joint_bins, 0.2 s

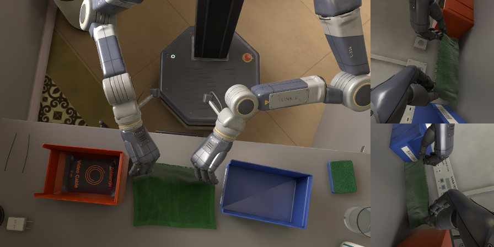R joints 86 32 -90 117 33 -52 -35, 505 -226 104, 54 -22 -81, 66 71 25, 0, tips 17 39 126, 22 53 126, 4 49 126, -12 47 122, -28 49 110. L joints 21 56 -91 101 5 -62 26, 520 -47 103, 56 14 -82, -55 80 -24, 0, tips 15 -40 125, 21 -53 126, 4 -52 126, -12 -47 122, -27 -49 109. Torso joints 559. Camera 562 -104 1067, -18 -1 -98, -2 100 0

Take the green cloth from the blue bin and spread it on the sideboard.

171 127 77 135 112 142 131 0 128 128 128 128 128 128 128 128 128 128 128 128 128 128 128 133 114 112 135 109 123 136 0 128 128 128 128 128 128 128 128 128 128 128 128 128 128 128 128
